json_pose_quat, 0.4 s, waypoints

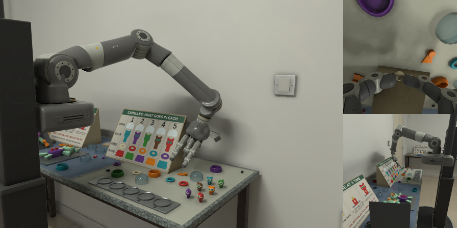R 578 -168 60, -16 31 -94, -96 -28 7, 11, tips 0 -19 158, 30 115 164, 0 15 160, -30 115 164. Base. Camera -376 -929 441, 73 67 -15, 67 -74 1
{"arm": {"position": [0.578, -0.168, 0.060], "rotation": [0.079, -0.785, 0.594, 0.160], "gripper": 0.011, "thumb": [0.000, -0.019, 0.158], "index": [0.030, 0.115, 0.164], "middle": [0.000, 0.015, 0.160], "ring": [-0.030, 0.115, 0.164]}, "base": [0.000, 0.000, 0.000]}

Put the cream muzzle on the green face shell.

{"arm": {"position": [0.550, -0.194, 0.132], "rotation": [0.079, -0.786, 0.592, 0.159], "gripper": 0.007, "thumb": [0.000, -0.017, 0.157], "middle": [0.000, 0.014, 0.159]}}
